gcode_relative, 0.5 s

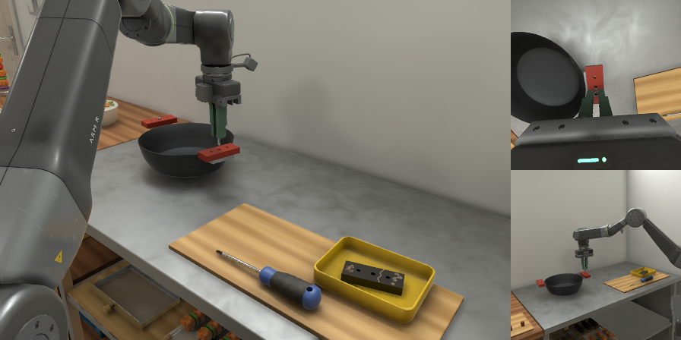R 188 673 995, 0 0 -100, 66 -75 0, 10. Base. Camera 295 -232 1312, -2 91 -41, 100 3 1

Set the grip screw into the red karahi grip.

G91 G1 X-0.3 Y0.1 Z-12.2 A0.0 B0.0 C0.0 S7.0
